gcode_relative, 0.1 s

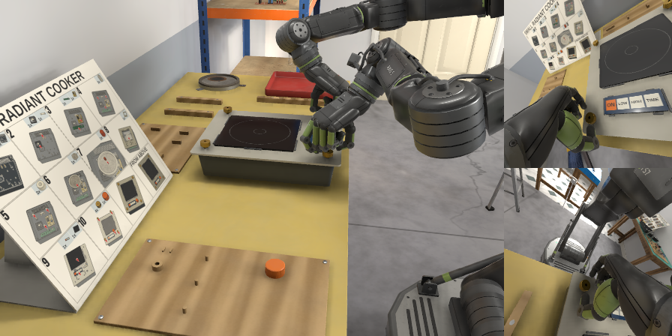R 467 -100 77, 0 0 -100, -98 22 0, 22, tips 16 21 106, 17 73 108, 6 43 74, -10 40 66, -22 39 60. L 467 108 77, 0 0 -100, -89 -45 0, 22, tips 16 -21 106, 17 -72 108, 7 -43 74, -10 -40 66, -21 -39 60. Base. Camera 462 985 506, 17 -87 -47, -98 -19 0

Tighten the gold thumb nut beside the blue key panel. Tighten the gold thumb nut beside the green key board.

T1 G91 G1 X0.1 Y-0.9 Z-3.3 A0.1 B-0.4 C0.0 S22.1
T2 G91 G1 X-0.5 Y-0.5 Z-3.1 A0.0 B0.0 C0.0 S21.6
